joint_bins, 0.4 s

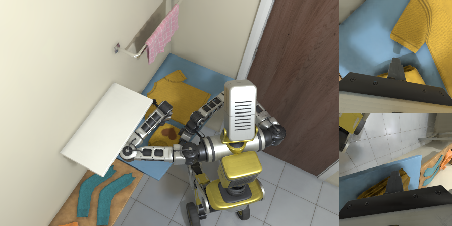R joints 92 -14 -87 102 -82 54 -115, 149 245 39, -35 52 -78, -65 47 60, 0. L joints 89 79 -75 135 -96 108 -120, 325 341 39, 13 26 -96, 14 -96 -24, 0. Torso joints 228. Base. Camera -485 447 1554, 49 -11 -86, -23 -97 0

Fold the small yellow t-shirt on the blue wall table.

134 137 132 127 144 150 106 35 127 129 129 115 127 124 136 35 128 128 128 128
